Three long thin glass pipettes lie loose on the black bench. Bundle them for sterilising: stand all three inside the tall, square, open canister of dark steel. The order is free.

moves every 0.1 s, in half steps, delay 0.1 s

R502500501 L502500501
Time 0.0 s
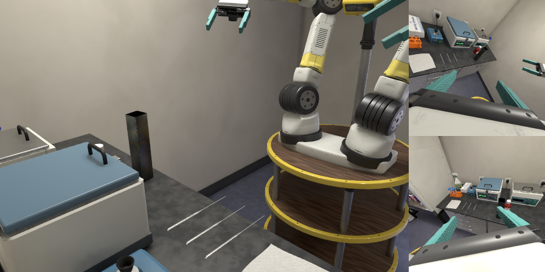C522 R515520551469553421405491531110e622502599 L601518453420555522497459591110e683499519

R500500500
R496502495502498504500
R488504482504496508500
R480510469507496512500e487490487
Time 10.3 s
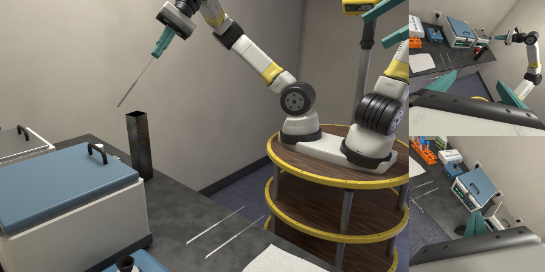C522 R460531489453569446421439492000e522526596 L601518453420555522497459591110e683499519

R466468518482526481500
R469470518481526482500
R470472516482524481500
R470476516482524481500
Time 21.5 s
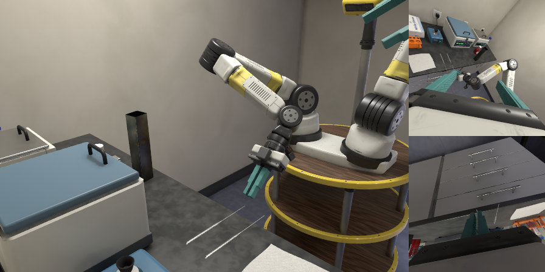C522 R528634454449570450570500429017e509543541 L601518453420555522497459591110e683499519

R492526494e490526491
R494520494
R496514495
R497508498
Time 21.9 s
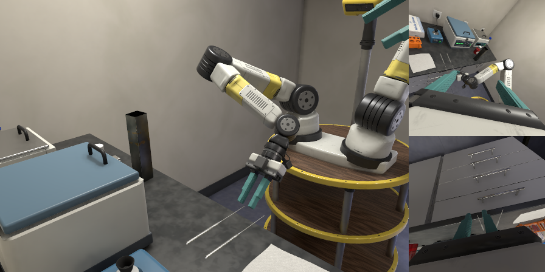C522 R526640452448570450570500428030e506549538 L601518453420555522497459591110e683499519

R498504499
hold
hold
hold
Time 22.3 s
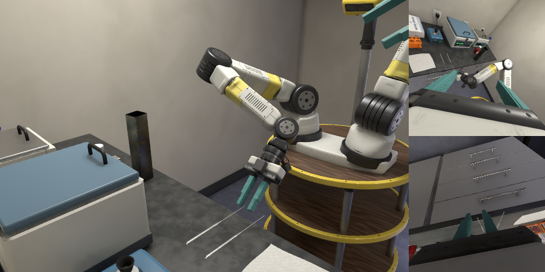C522 R525641451449570450570500429030e506550538 L601518453420555522497459591110e683499519

R501498503500500500470
hold
hold
hold
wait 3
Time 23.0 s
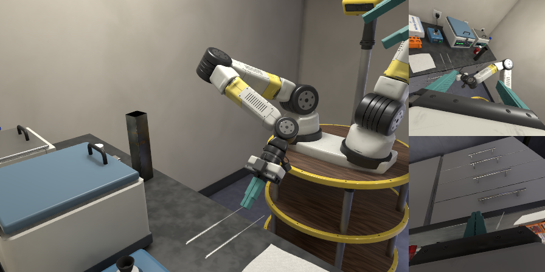C522 R525641451449570450570500429000e506550538 L601518453420555522497459591110e683499519

hold
R500478500
R499454502497504498500e507472522
R497436505491512492500e507466536
R493426507484520484500e506464548
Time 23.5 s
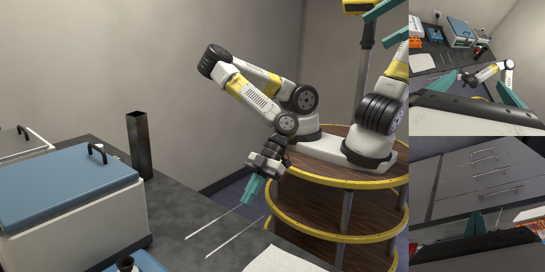C522 R525636451449569450569499428000e507546541 L601518453420555522497459591110e683499519

R490420508481524482500e508464553
R486418510481524482500e509466554
R483418510481524482500e510468557
R481418511480524479500e510472557
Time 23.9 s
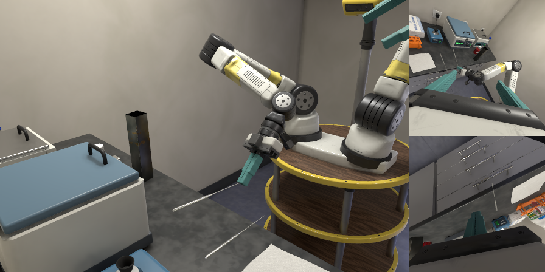C522 R523619453449569449555481419000e509538552 L601518453420555522497459591110e683499519

R477420516480526479500e509476559
R474418517481526482500e510482557
R472418517481524482500e509486554
R468420519481524482500e509490554
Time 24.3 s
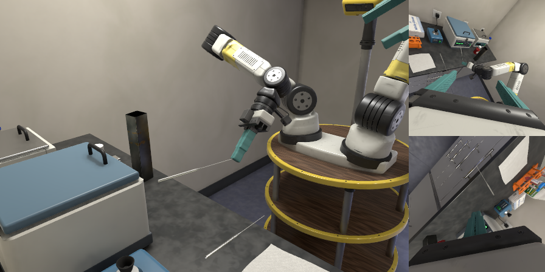C522 R518601456450570449534461414000e512532565 L601518453420555523497459591110e683499519

R464422521481524482500e509492552
R464422521481526482500e506496548
R463422523482526481500
R460424524482524481500
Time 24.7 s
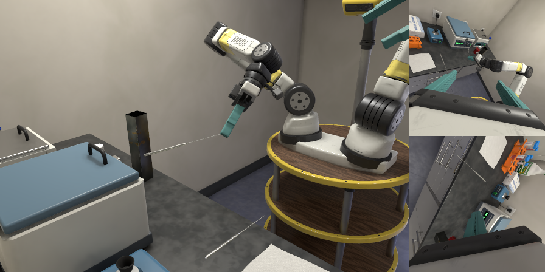C522 R509581460450569448508444418000e514530580 L601518453420555522497459591110e683499519

R456426526481524482500
R456428526481526482500e502506533
R456430526482526481500
R455432528482524481500
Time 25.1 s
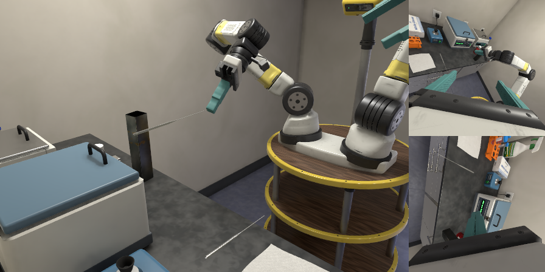C522 R500567465451569448486434426000e515530586 L601518453420555522497459591110e683499519

R454434529481524482500
R451438530481526482500
R451442530482526481500
R452446528482524481500
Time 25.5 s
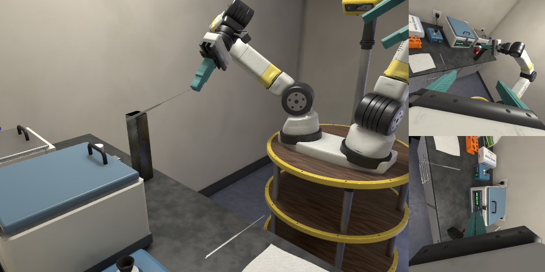C522 R488551472451569447460428443000e517531592 L601518453420555522497459591110e683499519

R452452528481524482500
R452458528481526482500e497506508
R451460530482526481500
R452462528482526481500
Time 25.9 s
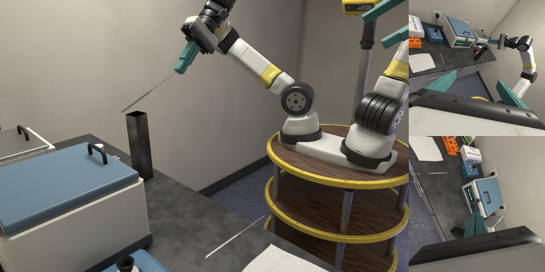C522 R477541478452569446440429463000e517532594 L601518453420555522497459591110e683499519

R454462529482526481500
R454462529482524481500
R455464528482524481500
R456466526482526481500
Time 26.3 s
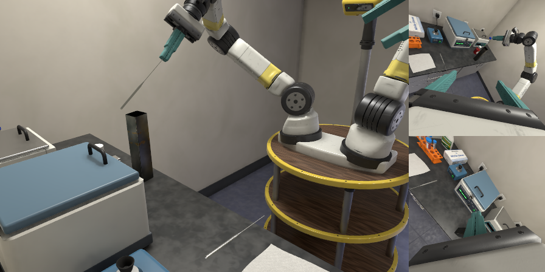C522 R467534484453569446425436483000e517531594 L601518453420555522497459591110e683499519

R459468525482526481500
R461468526482524481500
R462470525482524481500
R464472521483526482500
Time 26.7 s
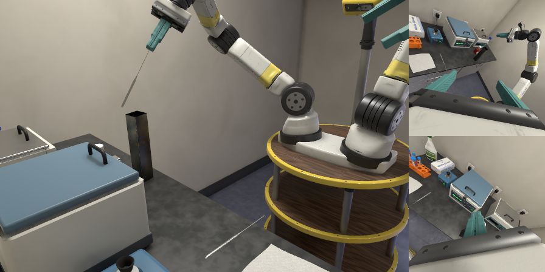C522 R456526490453569445414450510000e517530592 L601518453420555522497459591110e683499519

R465474520483526482500
R469476520482524481500
R472480520482524481500
R473482518482526481500
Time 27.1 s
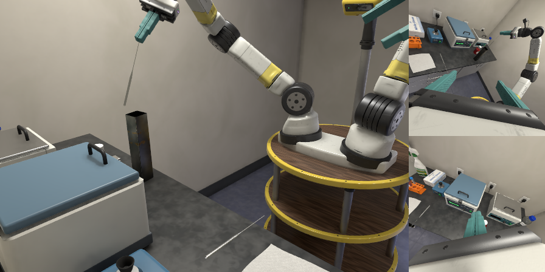C522 R448521495454569444411466532000e517529589 L601518453420555522497459591110e683499519

R476484515482526481500
R479486513482524481500
R483490510483522482500
R489494509487520484500
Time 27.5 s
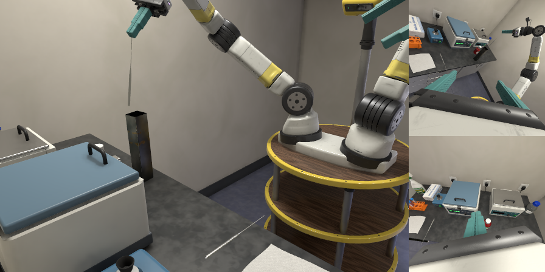C522 R443518497454569444416486552000e517528587 L601518453420555522497459591110e683499519

R493494507491516489500
R497496505493512493500
R501498503496506495500
hold
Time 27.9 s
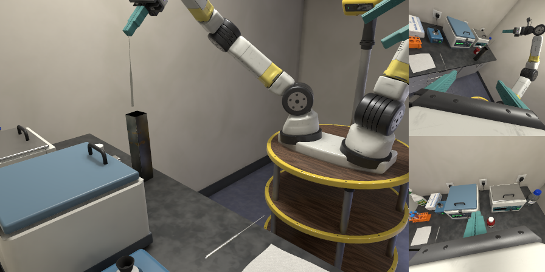C522 R441517499454569444421496561000e518527586 L601518453420555522497459591110e683499519

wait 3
R504498501
hold
R504498501
hold
hold
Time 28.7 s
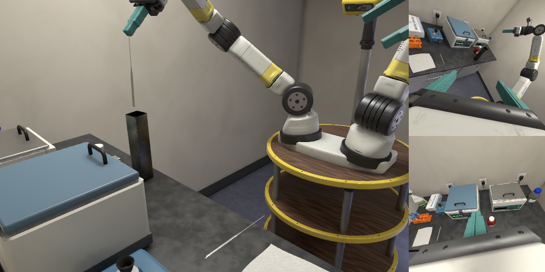C522 R441517499454569444421497562000e518527586 L601518453420555522497459591110e683499519

R503514502
R502534501
R499554502
R501570503e482538538
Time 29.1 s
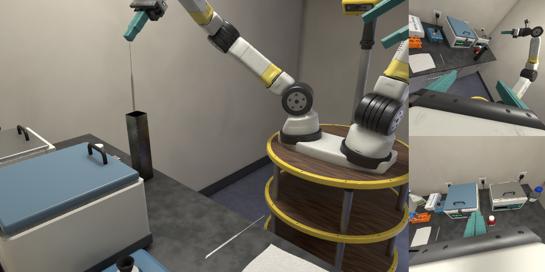C522 R441525498454569444421497562000e516531591 L601518453420555522497459591110e683499519

R501580503501500498500
R500582500
R500584500502500497500
R502584501
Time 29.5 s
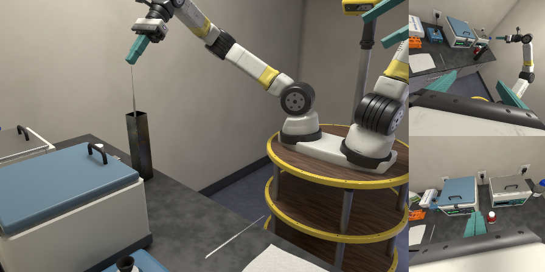C522 R440543499455570445421498562000e513539599 L601518453420555522497459591110e683499519

R500584500502500497500
R498582499505500496500
R498574496505500496500
R496570495505500496500e483532500
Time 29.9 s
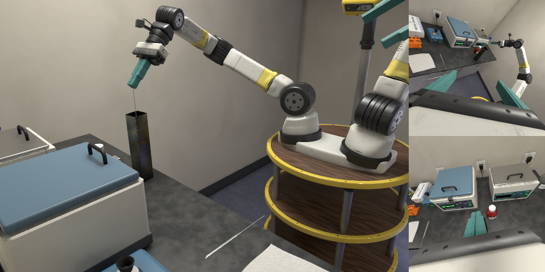C522 R439560498456572447421498562000e512544603 L601518453420555522497459591110e683499519

R498562496505500496500
R498556499
R500546500502500497500
R502538501
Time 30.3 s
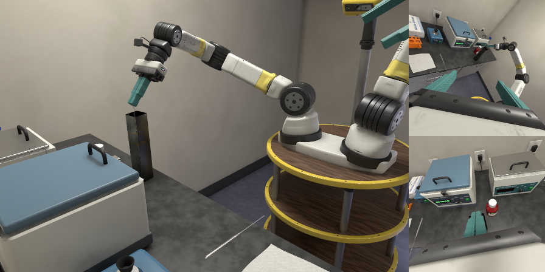C522 R438574497458575449421498562000e509550604 L601518453420555522497459591110e683499519

R503528499
R503524502
R503520502
R502514501
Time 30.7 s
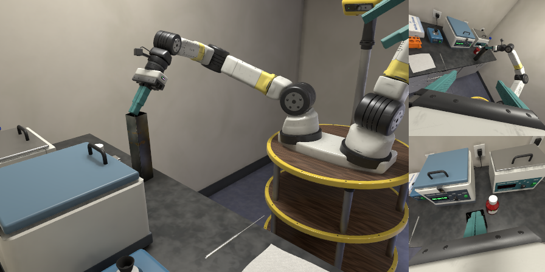C522 R438581497459575449421499562000e508553606 L601518453420555522497459591110e683499519

R503508499
R504504501
R503502502
hold
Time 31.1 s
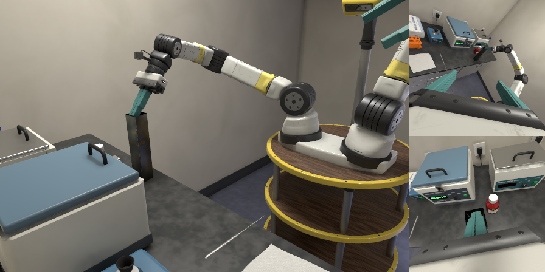C522 R438583497459575449421499562000e508554606 L601518453420555522497459591110e683499519

hold
hold
R503496499500500500510
R503496499500500500508
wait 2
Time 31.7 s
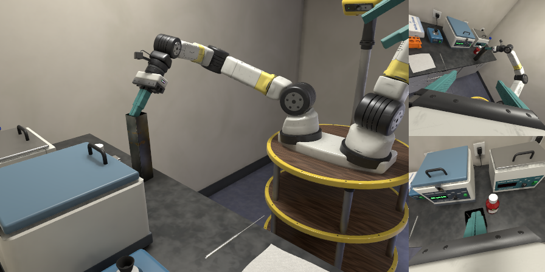C522 R438582497459575449421499562000e508554606 L601518453420555522497459591110e683499519

hold
hold
hold
hold
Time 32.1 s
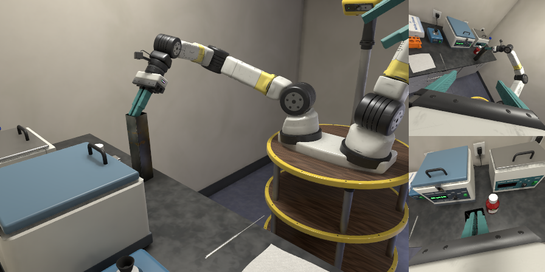C522 R438582497459575449421499562007e508554606 L601518453420555522497459591110e683499519

hold
hold
R505486503
R511470505
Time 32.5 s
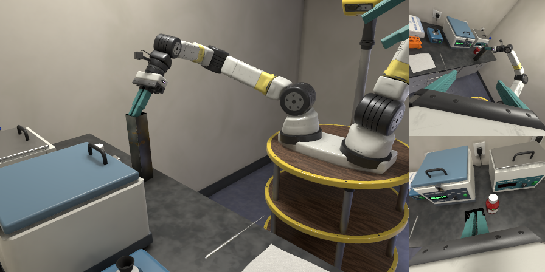C522 R438582497459576449421499562007e508553606 L601518453420555522497459591110e683499519

R529454507
R549446506e517474511
R573456499499502502500e524472518
R593474490499504502500
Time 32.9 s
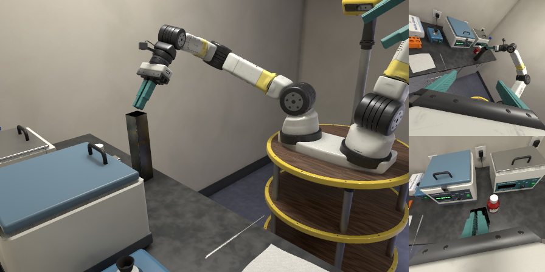C522 R444574499458575449421498562007e511549607 L601518453420555522497459591110e683499519

R600490483499504502500
R601504476497504501500
R599514470e518474502
R597520467497502501500e514474493
